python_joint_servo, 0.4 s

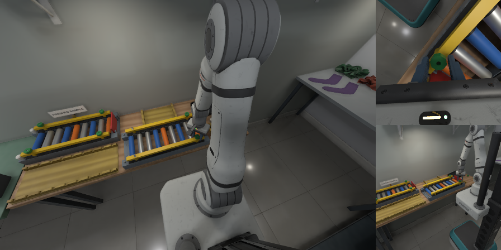R joints 7 17 143 0 20 -142, 371 -38 102, 0 0 -100, 70 72 0, 37. Torso joints 522. Base. Camera -5 129 740, 59 -17 -79, -28 -96 0
arm.servo_j([0.118, 0.289, 2.500, -0.007, 0.353, -2.484])
arm.gripper.move(0.037)
torso.move(0.522)
base.move(0.000, 0.000, 0.000)

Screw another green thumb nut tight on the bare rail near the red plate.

arm.servo_j([0.121, 0.287, 2.503, -0.007, 0.351, -2.581])
arm.gripper.move(0.019)
base.move(0.000, 0.000, 0.001)
